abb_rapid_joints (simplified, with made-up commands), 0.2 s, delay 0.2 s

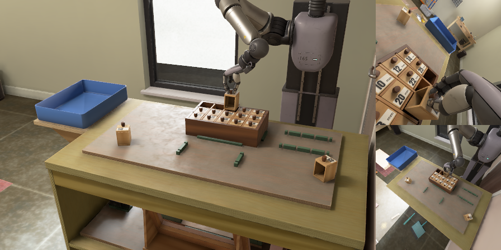R joints 139 40 35 115 -80 -94 153, 419 -241 165, -1 -1 -100, -16 -99 1, 6, tips 12 29 104, 19 48 105, 5 48 105, -8 37 47. Torso joints 766. Base. Camera 1714 164 721, -81 -37 -46, -40 92 -3
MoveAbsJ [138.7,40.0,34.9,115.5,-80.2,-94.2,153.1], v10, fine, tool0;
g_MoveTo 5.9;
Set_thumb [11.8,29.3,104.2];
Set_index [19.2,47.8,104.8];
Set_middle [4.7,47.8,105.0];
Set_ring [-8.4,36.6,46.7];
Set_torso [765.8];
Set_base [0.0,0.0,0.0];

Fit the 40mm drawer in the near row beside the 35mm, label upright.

MoveAbsJ [137.6,39.7,34.8,115.1,-80.5,-93.2,151.8], v30, fine, tool0;
g_MoveTo 0.0;
Set_thumb [13.5,46.2,98.1];
Set_index [18.3,40.4,102.2];
Set_middle [4.5,39.1,100.9];
Set_ring [-8.4,36.2,47.1];
